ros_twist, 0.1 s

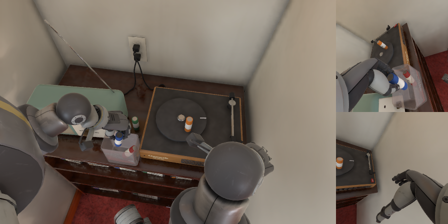R 430 37 292, 0 0 -100, 100 0 0, 81, tips 13 -10 103, 18 89 104, 3 90 105, -11 90 102, -24 88 86. L 274 333 151, -11 13 -99, -96 25 14, 13, tips 12 -25 104, 18 -53 106, 3 -49 105, -11 -45 102, -23 -48 92. Camera 204 1 741, 35 44 -83, 81 -59 2

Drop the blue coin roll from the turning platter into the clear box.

right_twist: {linear: {x: 0.000, y: 0.000, z: 0.000}, angular: {x: 0.00, y: 0.00, z: 0.00}}
right_gripper: {position: 0.081}
right_thumb: {thumb_x: 0.000, thumb_y: 0.000, thumb_z: 0.000}
right_index: {index_x: 0.000, index_y: 0.000, index_z: 0.000}
right_middle: {middle_x: 0.000, middle_y: 0.000, middle_z: 0.000}
right_ring: {ring_x: 0.000, ring_y: 0.000, ring_z: 0.000}
right_little: {little_x: 0.000, little_y: 0.000, little_z: 0.000}
left_twist: {linear: {x: -0.016, y: 0.017, z: -0.039}, angular: {x: 0.45, y: 0.42, z: 0.00}}
left_gripper: {position: 0.000}
left_thumb: {thumb_x: -0.008, thumb_y: 0.020, thumb_z: 0.010}
left_index: {index_x: -0.005, index_y: -0.012, index_z: 0.005}
left_middle: {middle_x: 0.000, middle_y: 0.000, middle_z: 0.000}
left_ring: {ring_x: 0.000, ring_y: 0.000, ring_z: 0.000}
left_little: {little_x: 0.000, little_y: 0.000, little_z: 0.000}
